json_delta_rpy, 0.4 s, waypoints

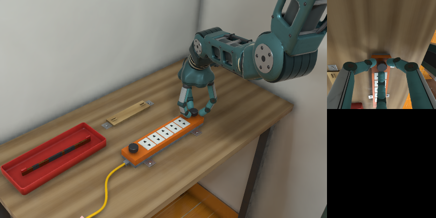R 408 -114 48, -9 4 -100, -90 42 10, 30, tips 0 -23 152, 20 12 153, -20 12 152. Base. Camera -174 577 733, 57 -56 -61, -67 -74 5

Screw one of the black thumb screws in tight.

{"arm": {"position": {"x": -1.3, "y": 0.8, "z": -0.9}, "rotation": {"roll": 0.0, "pitch": 0.1, "yaw": -0.2}, "thumb": {"thumb_x": 0.0, "thumb_y": -0.1, "thumb_z": 0.1}, "index": {"index_x": 0.3, "index_y": 0.0, "index_z": 0.1}, "middle": {"middle_x": 0.1, "middle_y": 0.4, "middle_z": 0.0}}, "base": {"forward": 0.1, "left": 0.0, "turn_left": 0.0}}
